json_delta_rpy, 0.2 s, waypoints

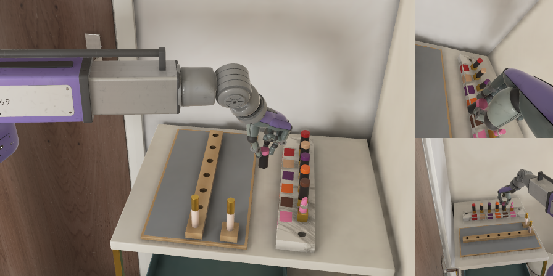R 639 390 967, -1 0 -100, 51 86 0, 13, tips 16 34 122, 23 61 123, 5 61 122, -7 29 65, -16 31 56. Base. Camera 874 -530 1619, -31 77 -55, 93 37 0

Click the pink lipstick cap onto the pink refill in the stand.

{"arm": {"position": {"x": 95.8, "y": -38.9, "z": -9.5}, "rotation": {"roll": -0.3, "pitch": -0.6, "yaw": 0.0}, "grip": 0.01, "thumb": {"thumb_x": 2.8, "thumb_y": 23.2, "thumb_z": -10.1}, "index": {"index_x": -1.8, "index_y": -10.6, "index_z": -2.9}, "middle": {"middle_x": -0.1, "middle_y": -11.4, "middle_z": -5.1}, "ring": {"ring_x": -0.5, "ring_y": -0.9, "ring_z": -0.1}, "little": {"little_x": 0.7, "little_y": 0.1, "little_z": 1.6}}, "base": {"forward": 0.5, "left": 0.7, "turn_left": 0.0}}
